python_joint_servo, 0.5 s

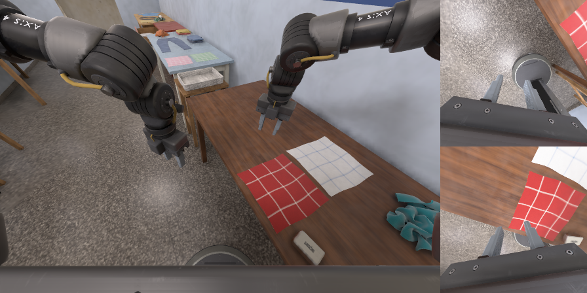R joints 123 19 -123 99 -65 28 18, 542 -179 342, 0 0 -100, -51 -86 0, 44. L joints 122 22 -105 129 -69 21 166, 400 141 342, 0 0 -100, -52 -86 0, 44. Torso joints 679. Base. Head 0 49. Camera 129 0 712, 66 0 -75, 0 -100 0
right.servo_j([2.150, 0.336, -2.138, 1.723, -1.131, 0.483, 0.308])
right.gripper.move(0.044)
left.servo_j([2.125, 0.385, -1.828, 2.259, -1.208, 0.368, 2.906])
left.gripper.move(0.044)
torso.move(0.679)
base.move(0.000, 0.000, 0.000)
head.move(0.000, 0.851)

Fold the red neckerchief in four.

right.servo_j([2.152, 0.338, -2.136, 1.730, -1.131, 0.481, 0.312])
left.servo_j([2.124, 0.384, -1.827, 2.261, -1.207, 0.366, 2.908])
base.move(0.000, 0.000, -0.282)
